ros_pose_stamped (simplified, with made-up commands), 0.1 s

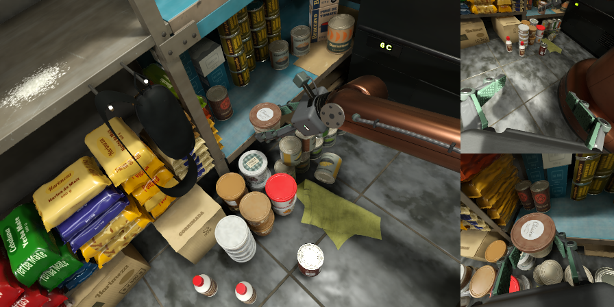R 403 -734 231, 68 -40 -61, -51 -86 0, 72. L 444 82 318, -10 -76 -64, -99 14 -2, 138. Camera 407 -249 839, 14 -56 -82, -98 6 -21
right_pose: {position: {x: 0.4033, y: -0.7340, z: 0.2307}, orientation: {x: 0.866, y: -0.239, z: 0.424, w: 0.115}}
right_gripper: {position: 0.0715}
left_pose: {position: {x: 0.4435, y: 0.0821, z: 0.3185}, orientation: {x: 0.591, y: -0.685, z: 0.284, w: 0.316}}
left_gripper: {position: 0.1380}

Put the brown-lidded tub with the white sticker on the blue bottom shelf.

right_pose: {position: {x: 0.3896, y: -0.8082, z: 0.2286}, orientation: {x: 0.862, y: -0.255, z: 0.421, w: 0.124}}
right_gripper: {position: 0.0674}
left_pose: {position: {x: 0.4435, y: 0.0822, z: 0.3185}, orientation: {x: 0.591, y: -0.685, z: 0.284, w: 0.316}}
